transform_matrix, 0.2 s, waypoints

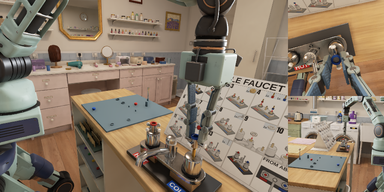R 399 -475 165, 0 -1 -100, 9 -100 1, 21. Base. Camera 90 -685 362, 55 77 -31, 82 -57 3
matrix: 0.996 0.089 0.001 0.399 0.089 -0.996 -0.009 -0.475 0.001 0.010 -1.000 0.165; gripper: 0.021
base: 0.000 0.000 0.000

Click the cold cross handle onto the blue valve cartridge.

matrix: 0.996 0.089 0.001 0.399 0.089 -0.996 -0.009 -0.475 0.001 0.009 -1.000 0.162; gripper: 0.009
